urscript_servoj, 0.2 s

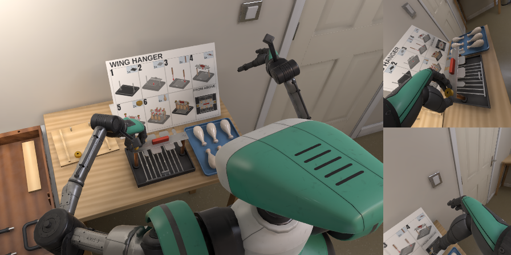R joints 36 28 -8 114 10 -87 89, 595 -272 340, 66 40 -64, 51 -86 0, 96, tips 15 -12 123, 21 106 124, 4 106 125, -13 107 122, -28 104 102. L joints 51 47 -52 94 78 -64 -24, 519 157 130, 0 1 -100, -54 84 1, 17, tips 16 -31 124, 24 -63 125, 6 -64 125, -10 -41 58, -22 -41 52. Torso joints 358. Base. Camera -262 342 1166, 59 -29 -76, -36 -93 8
servoj([0.6243, 0.4878, -0.1484, 1.9823, 0.1809, -1.5255, 1.5589]) # right
rq_move(0) # right
set_thumb([0.015, -0.012, 0.123]) # right
set_index([0.021, 0.106, 0.124]) # right
set_middle([0.004, 0.106, 0.125]) # right
set_ring([-0.013, 0.107, 0.122]) # right
set_little([-0.028, 0.104, 0.102]) # right
servoj([0.8984, 0.8233, -0.9006, 1.6342, 1.3631, -1.1136, -0.4263]) # left
rq_move(211) # left
set_thumb([0.016, -0.031, 0.124]) # left
set_index([0.024, -0.063, 0.125]) # left
set_middle([0.006, -0.064, 0.125]) # left
set_ring([-0.010, -0.041, 0.058]) # left
set_little([-0.022, -0.041, 0.052]) # left
set_torso([0.358])
set_base([0.000, 0.000, 0.0000])

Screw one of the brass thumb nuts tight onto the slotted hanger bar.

servoj([0.6238, 0.4882, -0.1472, 1.9821, 0.1820, -1.5249, 1.5584]) # right
servoj([0.9905, 0.6898, -0.9032, 1.3660, 1.6163, -1.3590, -1.0529]) # left
rq_move(249) # left
set_thumb([0.016, -0.041, 0.121]) # left
set_index([0.023, -0.056, 0.123]) # left
set_middle([0.006, -0.060, 0.123]) # left
set_ring([-0.010, -0.042, 0.056]) # left
set_little([-0.021, -0.041, 0.052]) # left
set_base([0.000, 0.000, 0.0002])
